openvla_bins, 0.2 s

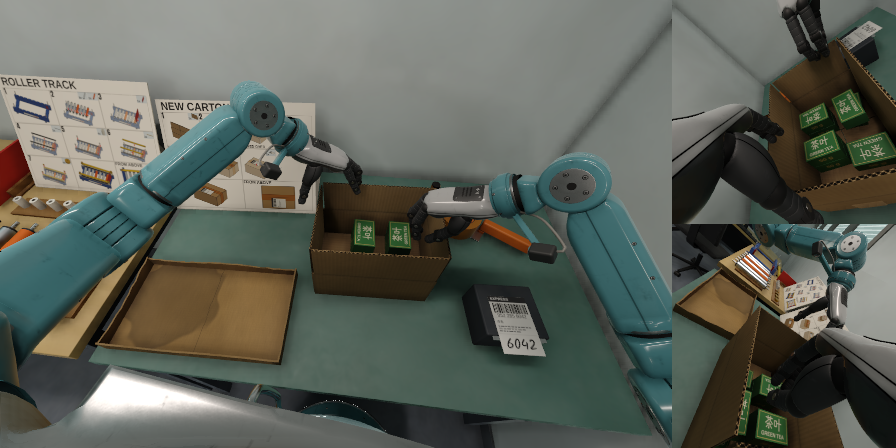R 163 20 499, -16 55 82, -90 -43 11, 6, tips 15 37 124, 21 57 126, 4 58 126. L -13 -64 568, 0 61 79, -96 22 -17, 96, tips 15 12 123, 21 -106 124, 4 -107 126. Base. Head 12 52. Camera 623, 0 -62 -79

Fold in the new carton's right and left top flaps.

127 144 140 128 128 128 15 128 128 128 128 128 128 128 128 128 126 137 145 128 122 121 255 128 128 128 128 128 128 128 128 128 128 128 128 128 128
